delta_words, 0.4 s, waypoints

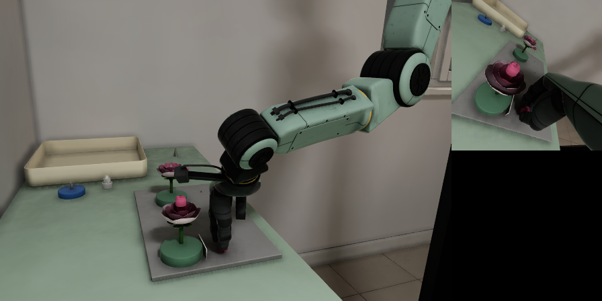R 3 342 596, 0 100 0, -11 0 99, 8, tips 19 43 148, 31 68 150, 9 72 150, -14 50 70. Camera 387, 1 26 96, 100 -2 0

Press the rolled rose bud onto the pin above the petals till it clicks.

R left 10 up 30 away 20 close 8t505536483i496481492m499481491r500501498
